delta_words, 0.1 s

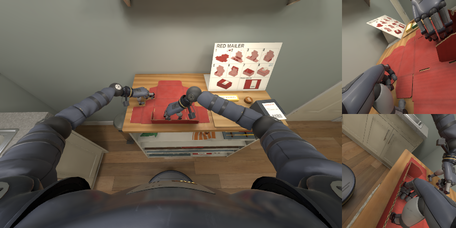R 19 596 349, 8 100 0, -100 8 -2, 42, tips 15 19 125, 21 76 125, 5 75 125, -12 76 122, -27 78 109. L -156 610 499, 23 97 11, -87 26 -41, 32, tips 16 -15 108, 16 -79 109, 7 -43 74, -10 -40 66, -21 -39 59. Base. Head 0 57. Camera 1496, 0 84 54, 100 0 0

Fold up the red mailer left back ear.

R right 6 down 14 tipright 2 open 2t501499499i500503501m499500500r500500500l500500500 L right 2 down 3 away 2 tipaway 0 open 1t500500500i500500500m500500500r500500500l501500499 B500500500
